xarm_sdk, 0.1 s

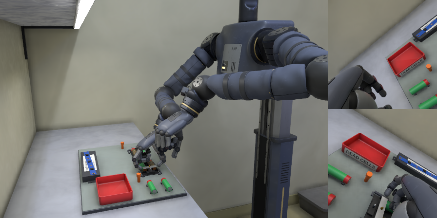R 473 41 31, -1 17 -98, 100 0 -1, 37, tips 15 11 112, 15 82 113, 6 43 74, -10 40 66, -22 39 60. L 462 225 154, 0 0 -100, -100 1 0, 7, tips 15 -31 124, 16 -62 125, 6 -43 74, -10 -40 66, -21 -39 60. Base. Camera 716 955 477, -30 -92 -23, -95 31 -1
right.set_servo_cartesian([473.1, 40.8, 30.8, -179.6, -10.0, 89.7])
right.set_gripper_position(326)
right.move_thumb(14.8, 11.1, 111.9)
right.move_index(15.2, 82.4, 113.2)
right.move_middle(6.5, 43.4, 74.2)
right.move_ring(-10.1, 40.1, 66.0)
right.move_little(-21.7, 39.2, 59.5)
left.set_servo_cartesian([462.4, 224.8, 154.0, -180.0, 0.1, -90.3])
left.set_gripper_position(64)
left.move_thumb(15.0, -30.8, 124.3)
left.move_index(15.5, -62.5, 125.5)
left.move_middle(6.2, -43.5, 74.0)
left.move_ring(-9.6, -40.2, 66.1)
left.move_little(-20.9, -39.4, 59.5)
base.move(0.0, 0.0, 0.0)

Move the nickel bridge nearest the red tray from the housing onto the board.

right.set_servo_cartesian([472.8, 41.6, 29.0, -179.7, -10.1, 89.7])
right.set_gripper_position(323)
right.move_thumb(14.7, 11.0, 111.9)
right.move_index(15.2, 82.4, 113.0)
right.move_middle(6.5, 43.4, 74.3)
right.move_ring(-10.2, 40.1, 65.7)
right.move_little(-20.6, 39.0, 59.3)
left.set_servo_cartesian([462.3, 224.8, 154.0, -180.0, 0.1, -90.4])
left.move_thumb(14.8, -30.4, 124.4)
left.move_index(15.2, -62.2, 125.7)
left.move_middle(6.2, -43.5, 73.9)
left.move_ring(-9.5, -40.1, 66.0)
left.move_little(-21.4, -39.7, 59.8)
